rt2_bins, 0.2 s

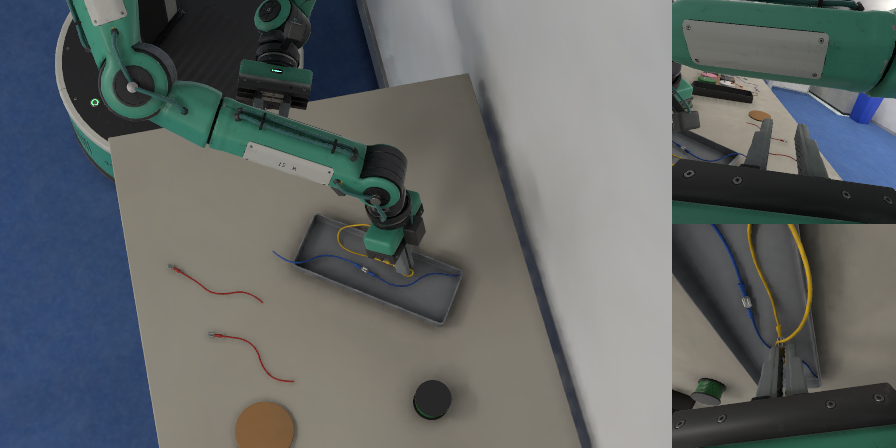R 770 -377 33, 38 -14 -92, -9 98 -18, 4. L 506 -369 170, 45 -89 3, -89 -44 11, 25. Camera 947 -979 1703, -17 33 -93, 84 54 4

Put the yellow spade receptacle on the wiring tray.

0 128 127 125 128 128 128 255 128 128 128 128 128 128 196
